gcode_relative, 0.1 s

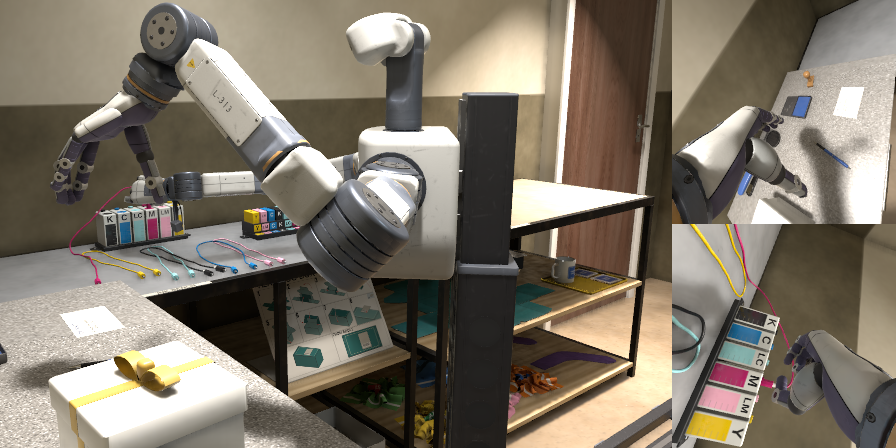R 767 -418 131, 38 -86 -35, 93 35 14, 10, tips 17 29 106, 18 65 108, 6 43 74, -10 40 66, -22 39 60. L 420 460 315, 0 0 -100, -100 0 0, 96, tips 15 12 123, 21 -106 124, 4 -106 125, -13 -107 122, -28 -104 102. Base. Camera 38 1239 458, 11 -97 -22, -99 -12 0

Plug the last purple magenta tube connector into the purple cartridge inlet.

T1 G91 G1 X-0.5 Y24.0 Z-2.1 A5.4 B2.5 C1.0 S9.5
